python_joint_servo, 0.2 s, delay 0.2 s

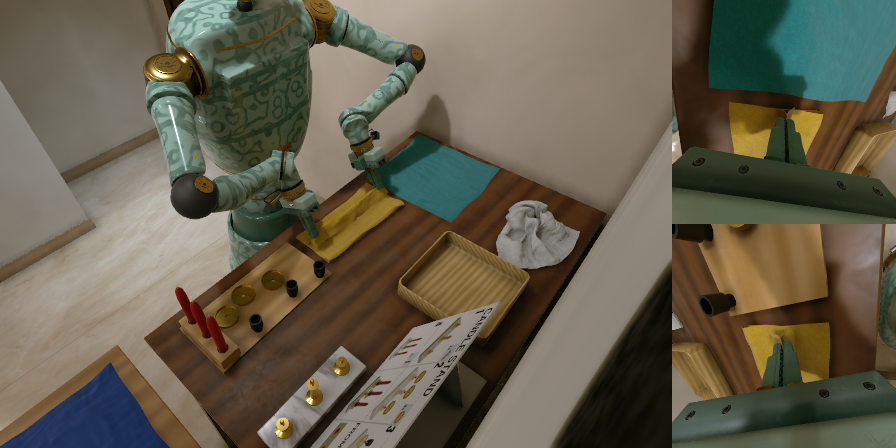R joints 79 32 -117 126 55 -98 51, 382 -119 38, 47 -1 -88, -88 1 -47, 2. L joints 70 43 -108 128 49 -96 39, 390 161 35, 48 1 -88, 88 0 48, 2. Torso joints 313. Base. Camera 980 -650 897, -48 50 -72, 74 67 -2
right.servo_j([1.370, 0.555, -2.043, 2.203, 0.964, -1.705, 0.896])
right.gripper.move(0.002)
left.servo_j([1.217, 0.747, -1.886, 2.226, 0.860, -1.671, 0.683])
left.gripper.move(0.002)
torso.move(0.313)
base.move(0.000, 0.000, 0.000)

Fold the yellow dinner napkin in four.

right.servo_j([1.361, 0.555, -2.047, 2.192, 0.947, -1.693, 0.891])
left.servo_j([1.209, 0.747, -1.890, 2.217, 0.844, -1.659, 0.679])
left.gripper.move(0.001)
